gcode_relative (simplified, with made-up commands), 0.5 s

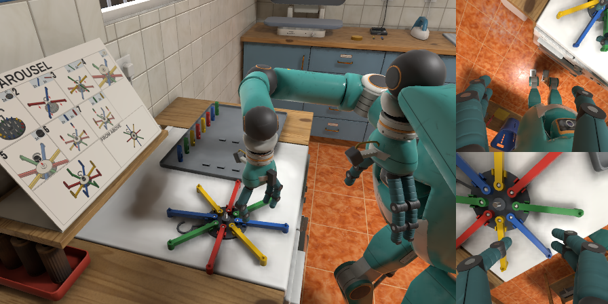R 489 -59 58, -3 -1 -100, -89 -45 3, 64, tips 0 -42 146, 12 40 147, -12 39 147. L 346 136 206, 0 0 -100, 0 -100 0, 126, tips 0 75 145, 12 -74 147, -12 -74 147. Base. Camera 707 483 589, -21 -82 -54, -97 26 -1

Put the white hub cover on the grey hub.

T1 G91 G1 X-54.4 Y-129.2 Z0.7 A0.0 B-0.6 C15.7 S102.4
T1 M100 (thumb) 0.0 -7.5 0.4
T1 M100 (index) 0.0 7.9 0.3
T1 M100 (middle) 0.0 7.8 -0.1
